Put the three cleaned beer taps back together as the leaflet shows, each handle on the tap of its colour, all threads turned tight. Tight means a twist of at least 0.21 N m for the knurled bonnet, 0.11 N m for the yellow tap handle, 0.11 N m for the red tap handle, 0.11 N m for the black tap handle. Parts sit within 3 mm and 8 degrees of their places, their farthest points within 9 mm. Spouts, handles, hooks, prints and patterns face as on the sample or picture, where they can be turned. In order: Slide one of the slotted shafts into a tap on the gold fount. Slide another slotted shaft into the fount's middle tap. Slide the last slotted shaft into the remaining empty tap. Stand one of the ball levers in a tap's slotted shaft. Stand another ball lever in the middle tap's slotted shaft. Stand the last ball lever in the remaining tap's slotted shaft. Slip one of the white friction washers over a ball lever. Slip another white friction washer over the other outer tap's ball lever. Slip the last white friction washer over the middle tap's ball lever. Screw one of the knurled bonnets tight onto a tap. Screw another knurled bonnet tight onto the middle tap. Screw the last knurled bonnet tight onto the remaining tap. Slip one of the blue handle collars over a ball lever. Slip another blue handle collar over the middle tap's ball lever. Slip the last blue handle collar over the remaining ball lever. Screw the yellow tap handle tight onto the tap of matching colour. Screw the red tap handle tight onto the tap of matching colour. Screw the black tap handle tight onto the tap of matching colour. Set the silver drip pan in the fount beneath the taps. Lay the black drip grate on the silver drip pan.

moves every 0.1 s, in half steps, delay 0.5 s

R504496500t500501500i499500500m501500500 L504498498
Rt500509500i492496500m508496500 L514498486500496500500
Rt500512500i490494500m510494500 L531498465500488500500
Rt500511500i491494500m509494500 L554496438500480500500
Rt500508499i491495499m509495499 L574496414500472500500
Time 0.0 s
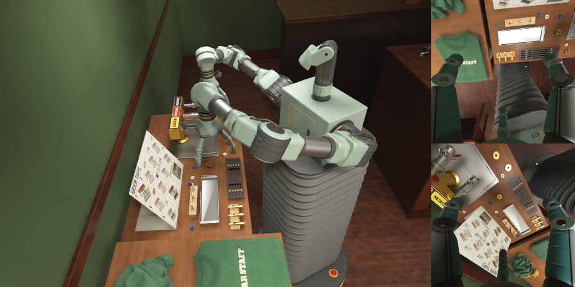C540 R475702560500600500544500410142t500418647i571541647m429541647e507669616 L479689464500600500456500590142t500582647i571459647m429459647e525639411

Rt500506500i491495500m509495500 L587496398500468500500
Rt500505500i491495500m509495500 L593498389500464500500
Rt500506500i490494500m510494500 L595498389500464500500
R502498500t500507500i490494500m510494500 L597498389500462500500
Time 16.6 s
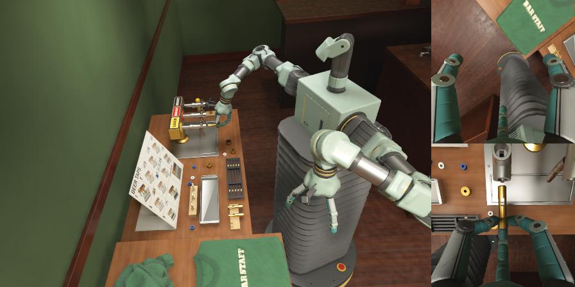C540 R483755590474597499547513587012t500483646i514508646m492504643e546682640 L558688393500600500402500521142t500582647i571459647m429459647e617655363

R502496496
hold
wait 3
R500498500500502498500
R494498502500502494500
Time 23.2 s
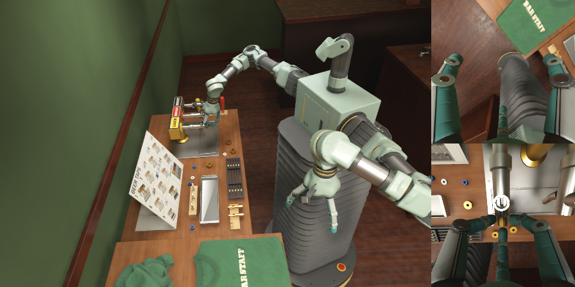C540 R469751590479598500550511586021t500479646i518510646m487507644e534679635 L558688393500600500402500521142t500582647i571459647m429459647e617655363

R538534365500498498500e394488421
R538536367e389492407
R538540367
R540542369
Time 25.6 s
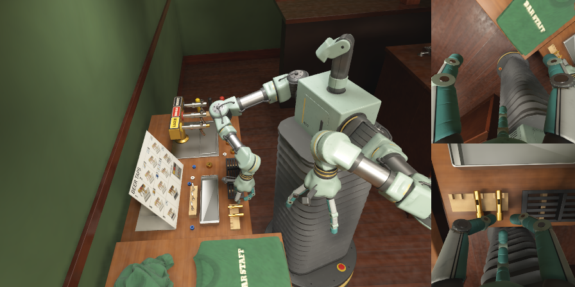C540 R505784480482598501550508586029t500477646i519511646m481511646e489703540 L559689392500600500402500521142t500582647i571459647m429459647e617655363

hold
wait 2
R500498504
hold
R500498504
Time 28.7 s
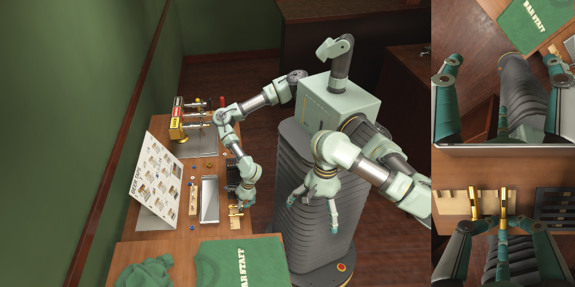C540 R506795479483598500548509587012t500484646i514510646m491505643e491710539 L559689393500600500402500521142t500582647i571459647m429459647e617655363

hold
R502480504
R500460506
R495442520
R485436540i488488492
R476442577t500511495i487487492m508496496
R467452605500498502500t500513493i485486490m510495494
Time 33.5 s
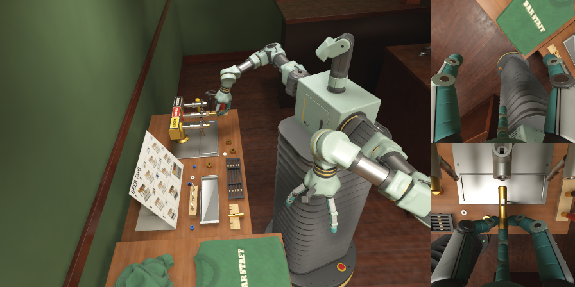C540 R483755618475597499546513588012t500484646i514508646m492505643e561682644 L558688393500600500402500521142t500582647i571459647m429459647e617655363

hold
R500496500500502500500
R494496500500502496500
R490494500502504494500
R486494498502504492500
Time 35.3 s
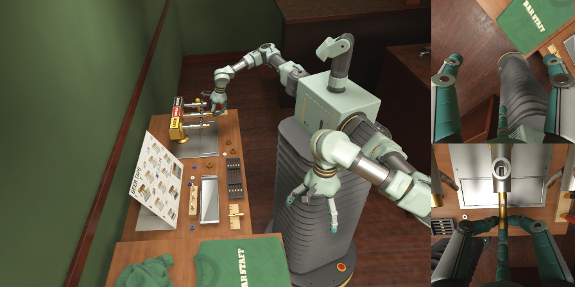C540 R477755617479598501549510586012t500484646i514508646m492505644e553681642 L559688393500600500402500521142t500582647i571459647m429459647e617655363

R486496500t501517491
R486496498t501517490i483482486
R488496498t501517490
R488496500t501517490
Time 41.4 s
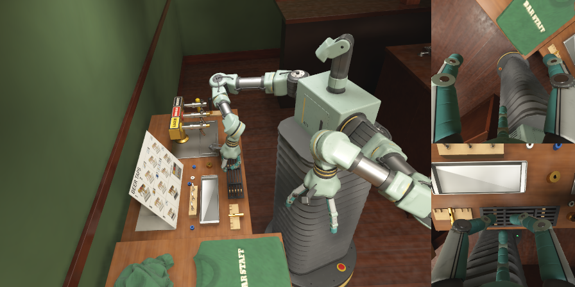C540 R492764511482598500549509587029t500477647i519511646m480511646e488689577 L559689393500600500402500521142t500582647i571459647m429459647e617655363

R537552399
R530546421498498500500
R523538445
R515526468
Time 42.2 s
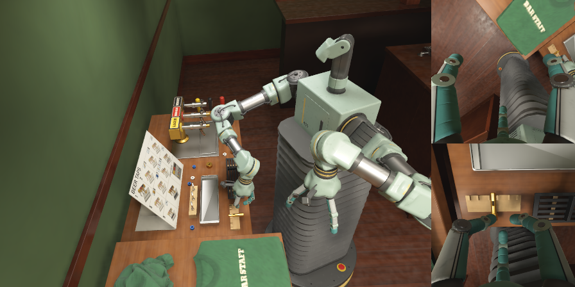C540 R505782470483599501548508587029t500477647i519511646m480511646e491706533 L559689392500600500402500521142t500582647i571459647m429459647e617655363

hold
hold
hold
hold
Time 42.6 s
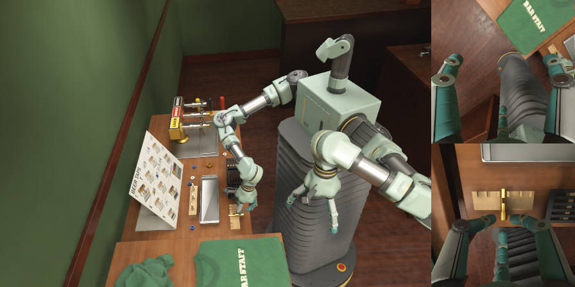C540 R506785467483599500548508587029t500477647i519511646m480511646e492708531 L559689393500600500402500521142t500582647i571459647m429459647e617655363

R500498504
R500498506
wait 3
R502500502
R504516502e502498492
R506534502e506502486
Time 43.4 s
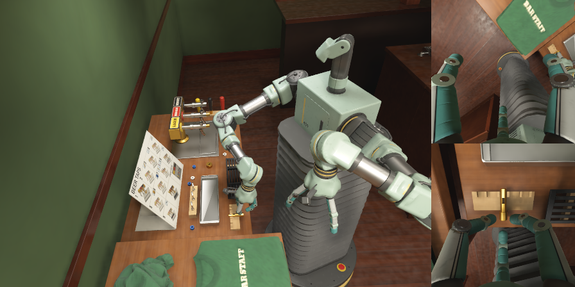C540 R506785467483599500548508587029t500477647i519511646m480511646e492708531 L559689393500600500402500521142t500582647i571459647m429459647e617655363

R506542502
R504542502
R504536502
R502526502
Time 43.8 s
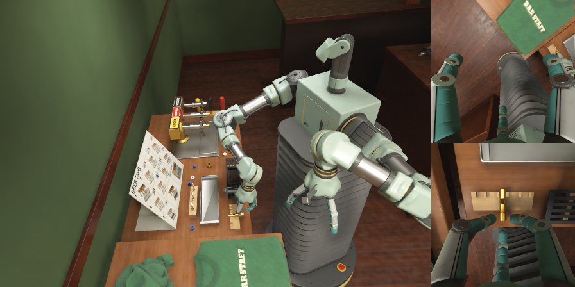C540 R506785467483599500548508587029t500477647i519511646m480511646e492708531 L559689393500600500402500521142t500582647i571459647m429459647e617655363

R502516502
hold
hold
Rt500504500i497498500m503498500
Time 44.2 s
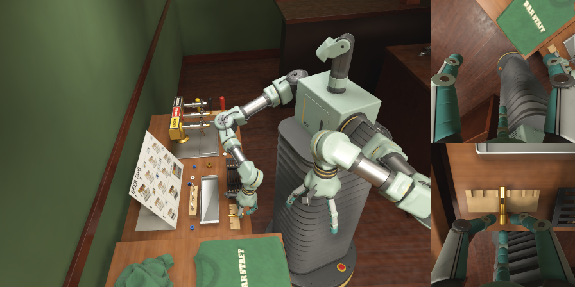C540 R507792467483599500548508587029t500477647i519511646m480511646e493709530 L559689392500600500402500521142t500582647i571459647m429459647e617655363

Rt500505500
Rt500505500i496498500m504498500
Rt500505500i496498500m504498500
Rt500501500i501500500m504498500
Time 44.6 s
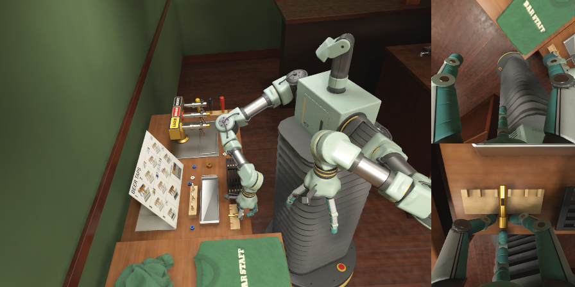C540 R507795467483599500548508587029t500477647i519511646m480511646e494712529 L559689393500600500402500521142t500582647i571459647m429459647e617655363

Ri501500500m504498500
Rt500507497i492495496m506496497
Rt500513494i483490491m513493492
Rt500518491i477487487m518490488
Ri480486487m514492490
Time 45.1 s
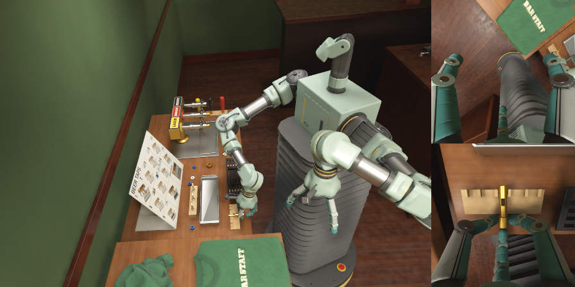C540 R507795467483599500548508587021t500482647i516510647m484509646e494712529 L559689393500600500402500521142t500582647i571459647m429459647e617655363

Rt500513493i484487490m509494494
Rt500515492i482486488m511494493
Ri481485487m512493492
Rt500511495i487488492m506497497
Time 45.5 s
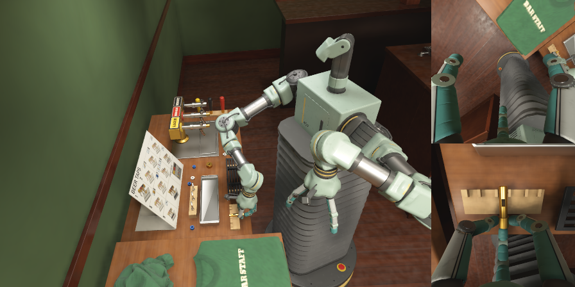C540 R507795467483599500548508587013t500484646i515510646m491505644e494712529 L559689393500600500402500521142t500582647i571459647m429459647e617655363

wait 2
R500478502i487488492m507497496
R500458504
R496432512
R493420528
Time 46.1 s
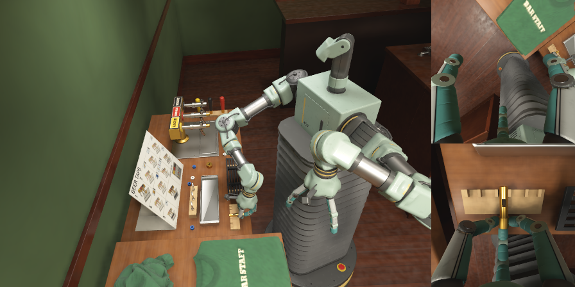C540 R507795467483599500548508587012t500485646i514510646m492505643e494712529 L559689393500600500402500521142t500582647i571459647m429459647e617655363

R482424563500500502500t500512494i486486491
R473442599t500514493i484485489m509496494
R467464627t500515492i482484487m511495493
R466482641500502502500t500516491i482483486m512494492
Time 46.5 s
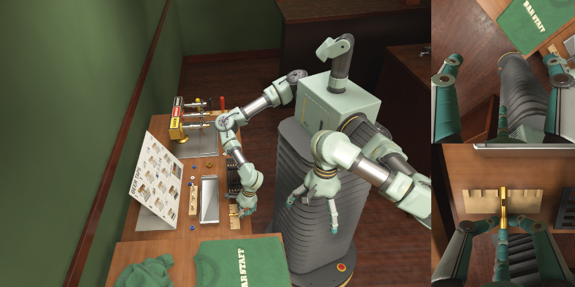C540 R507793467483599500548508587012t500485646i514510646m492505643e493710530 L559689392500600500402500521142t500582647i571459647m429459647e617655363

R470492647m511495493
R474496647500500502500
R476496649
R480496649500500502500
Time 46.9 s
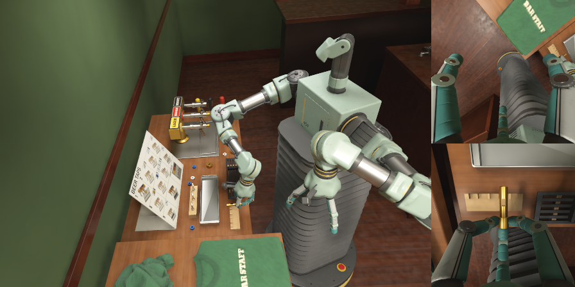C540 R504782475482598500548509587012t500485646i514510646m492505643e489702537 L559689392500600501402500521142t500582647i571459647m429459647e617655363

R480494649500500502500
R484492648
R484490648500500502500
R486488648e570466644
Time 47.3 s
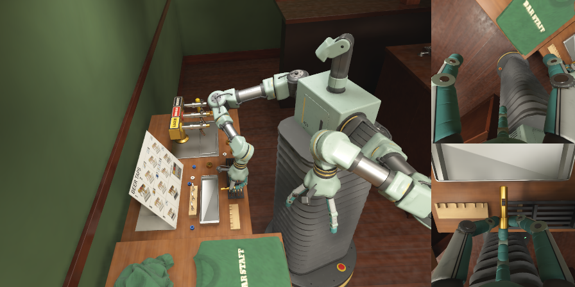C540 R498780498481598500548510587011t500485646i514510646m492505643e487698560 L558688393500600500402500521142t500582647i571459647m429459647e617655363

R488486648500500504500i482482486m510495494e580462638
R490484648
R492480646
R492478646
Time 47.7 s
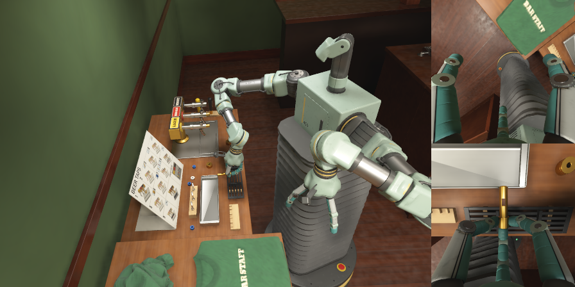C540 R494779522480598499548510587011t500485646i514510646m492505643e492694585 L559689393500600500402500521142t500582647i571459647m429459647e617655363

R492476646502500502500
R494476648
R494472646
R494470646500500502500t500517491i483481486m510496495
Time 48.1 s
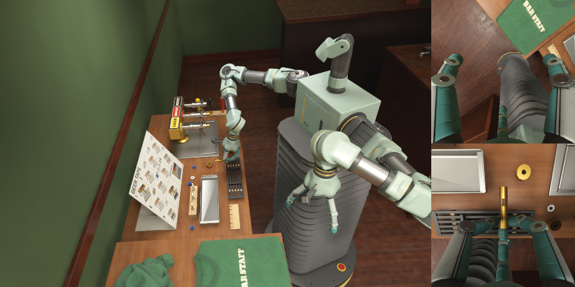C540 R491777546479598499548511587011t500485646i514509646m492505643e504688609 L559689393500600500402500521142t500582647i571459647m429459647e617655363

R496468644500500504500
R496466644
R496464644
R496462644500500502500e599496525
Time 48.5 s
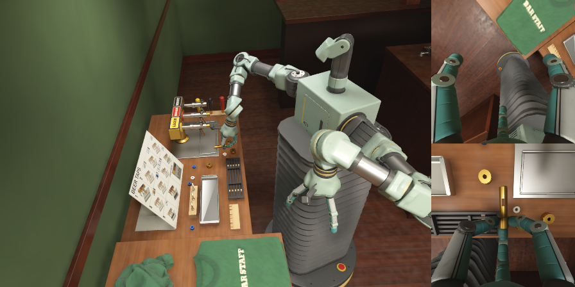C540 R489774569478598500547511587011t500485646i514509646m492505643e523684628 L559688393500600500402500521142t500582647i571459647m429459647e617655363

R496460642500500502500e589502520
R496458642500500504500
R496456640
R496456638m509496495
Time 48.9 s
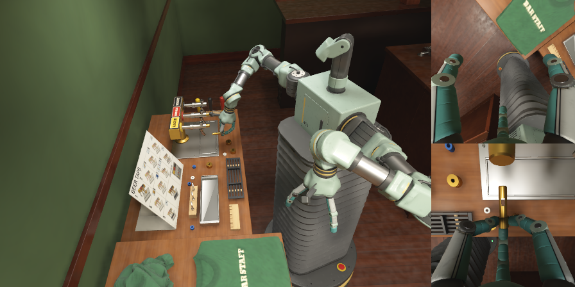C540 R487770593477597500547512587011t500485646i515509646m493505643e545681639 L558688393500600500402500521142t500582647i571459647m429459647e617655363

R493458626
R491462610
R488470582500500502500e500500500
R486478558t501517491m508497496e494506498
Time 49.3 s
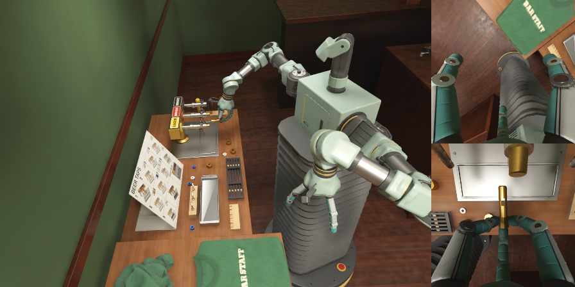C540 R486764616476597499547512587011t500485646i515509646m493505643e560681643 L558688393500600500402500521142t500582647i571459647m429459647e617655363

Re492504500
R494492514
hold
hold
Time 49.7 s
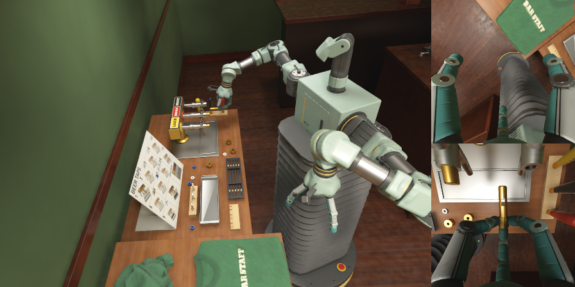C540 R484757640475597499547513587011t500485646i515509646m493505643e566679644 L558688393500600500402500521142t500582647i571459647m429459647e617655363

hold
hold
hold
hold
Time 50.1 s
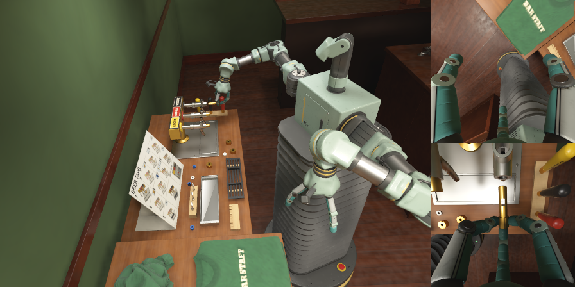C540 R482755645474597499547513587011t500485646i515509646m492505643e565679644 L558688393500600500402500521142t500582647i571459647m429459647e617655363

R504496498
R504496496t501517491i482480486m507497497
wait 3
R502496498
R498494498500502498500
R492494496502504496500
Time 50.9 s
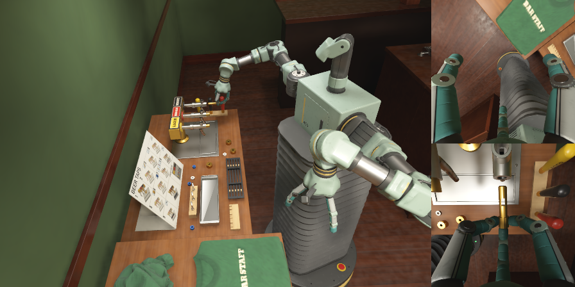C540 R482755645474597499547513587011t500485646i515509646m492505643e565679644 L558688393500600500402500521142t500582647i571459647m429459647e617655363

R488494496502506492500
R486494496
R486494496
R488494498500502498500
R488496498
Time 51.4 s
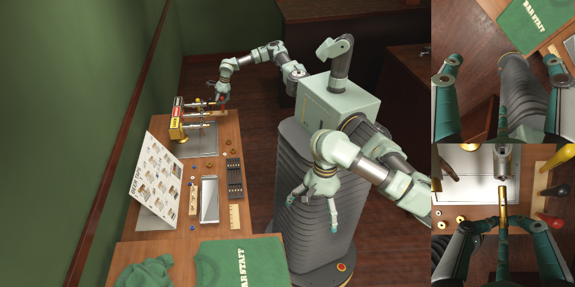C540 R482755645475597499548513587011t500485646i515509646m492505644e564679644 L558688393500600500402500521142t500582647i571459647m429459647e617655363

R488496498t501517491i482480485m506498497
R488496498
R486496498
R486496498
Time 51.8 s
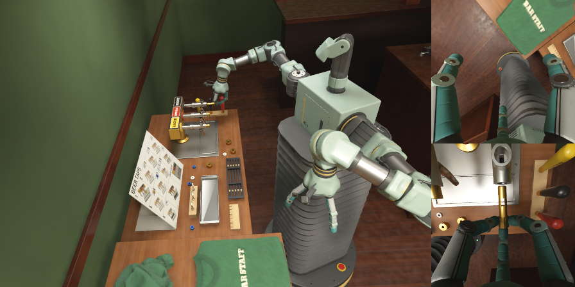C540 R479755644478598501550511586011t500485646i515509646m492505644e560679644 L558688393500600500402500521142t500582647i571459647m429459647e617655363

R486496498
R488496498
R488496498t501517491m505498497
R488496498t501517491
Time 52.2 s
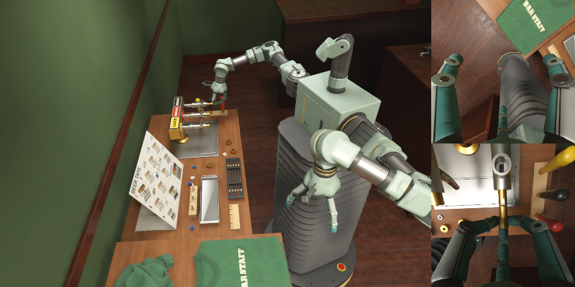C540 R477755644479598501551510586012t500485646i515509646m492505644e558679643 L558688393500600500402500521142t500582647i571459647m429459647e617655363

R486496498t501517491
R486496498t501517491
R488496498t501517491
R488496498t501517491
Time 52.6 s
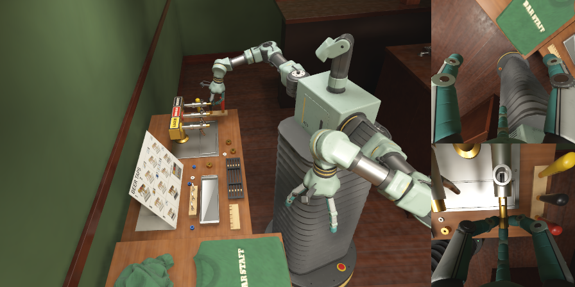C540 R475755644479598501551510586012t500485646i515509646m492505644e555679643 L558688393500600500402500521142t500582647i571459647m429459647e617655363

R488496498t501517491
R486494498t501517491m505498498
R486494498t501517491
R488496498t501517491m504498498
